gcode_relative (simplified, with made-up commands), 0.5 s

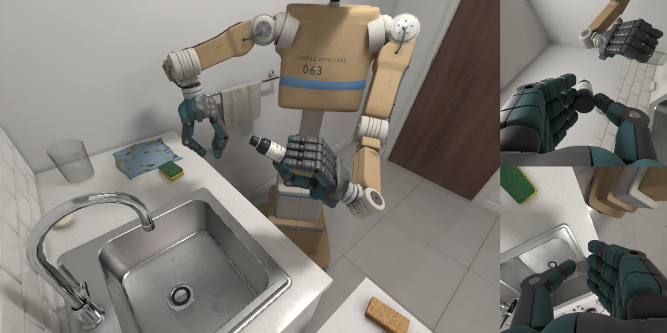R 405 -387 216, 7 20 -98, -35 92 16, 21, tips 0 -28 180, 43 19 184, 14 19 184, -14 19 184, -43 18 184. L 546 -135 297, -3 -87 48, -21 -47 -86, 30, tips 0 32 180, 43 -24 183, 14 -24 183, -14 -24 183, -43 -24 183. Camera 1062 -184 673, -78 -8 -62, -11 99 2

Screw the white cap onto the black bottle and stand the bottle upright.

T1 G91 G1 X61.3 Y31.6 Z82.1 A6.4 B-14.7 C29.4 S6.4
T2 G91 G1 X0.0 Y0.0 Z0.0 A0.0 B0.0 C0.0 S15.5
